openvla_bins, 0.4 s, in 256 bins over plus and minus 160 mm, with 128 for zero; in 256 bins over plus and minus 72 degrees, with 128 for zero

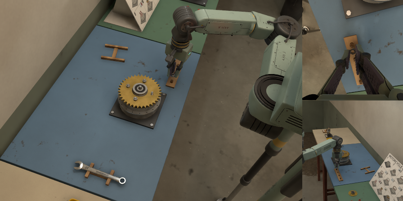R 90 -112 1171, -8 61 79, -85 -45 26, 12. Base. Camera 903, 8 -61 -79

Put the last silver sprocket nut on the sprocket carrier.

107 135 69 124 159 169 13 128 128 128
